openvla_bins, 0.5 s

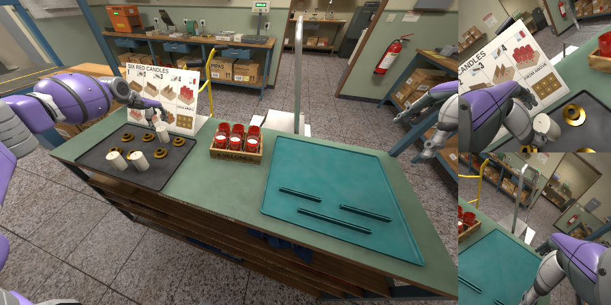R 380 -37 316, 0 70 72, 33 -68 66, 96, tips 15 -12 123, 21 106 124, 4 106 125, -13 107 122. L -312 -131 685, 0 70 71, -32 68 -66, 58, tips 15 -10 125, 23 -83 126, 7 -83 125, -10 -40 66. Base. Camera 508, 0 -70 -72

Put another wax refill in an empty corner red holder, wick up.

128 128 128 128 128 128 255 128 128 128 128 128 128 128 128 128 128 128 128 126 129 129 128 128 128 154 128 128 128 128 128 128 128 128 128 128 128 128 128 128 128
